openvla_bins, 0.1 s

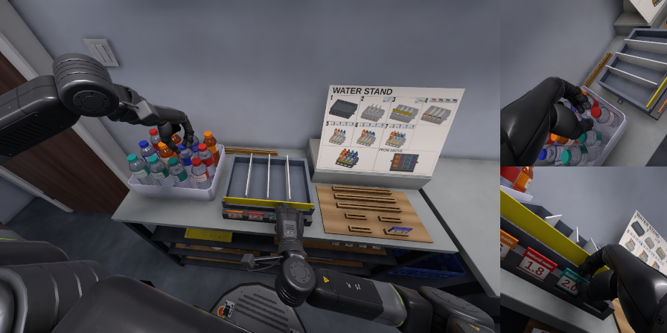R 100 164 564, 7 15 99, 8 -99 14, 1, tips 15 40 124, 24 56 126, 6 56 126, -10 43 56, -22 42 51. L -187 -56 468, 2 67 74, -51 64 -57, 15, tips 15 -32 125, 24 -62 125, 7 -62 126, -10 -40 66, -21 -39 59. Base. Head 19 45. Camera 587, -2 -67 -74

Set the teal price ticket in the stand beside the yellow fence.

128 128 128 128 128 128 15 128 126 128 128 130 128 128 130 128 128 128 128 128 128 128 128 128 128 128 128 128 39 128 128 128 128 128 128 128 128 128 128 128 128 128 128 128 128 128 128 128 128
